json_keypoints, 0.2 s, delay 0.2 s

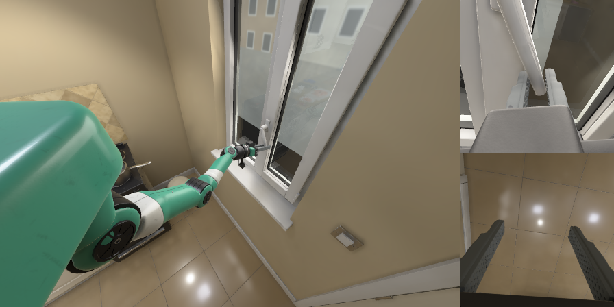R 373 -269 982, 1 0 -100, -80 -60 0, 80. L 446 696 1324, 87 44 -23, 50 -82 28, 19. Base. Head 86 43. Camera 207 82 1860, 5 73 -68, 100 -7 0
{"right": {"points": [372.7, -269.1, 1101.8, 413.5, -239.4, 982.0, 333.2, -299.0, 981.6]}, "left": {"points": [341.9, 643.1, 1351.9, 455.4, 680.3, 1329.3, 436.0, 712.4, 1318.3]}, "base": [0.0, 0.0, 0.000], "head": [1.498, 0.751]}

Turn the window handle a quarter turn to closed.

{"right": {"points": [371.2, -268.4, 1101.2, 411.9, -238.7, 981.3, 331.6, -298.3, 981.0]}, "left": {"points": [326.9, 664.9, 1343.3, 428.6, 720.9, 1311.4, 417.5, 738.1, 1312.7]}, "base": [-0.3, 0.1, 0.000]}
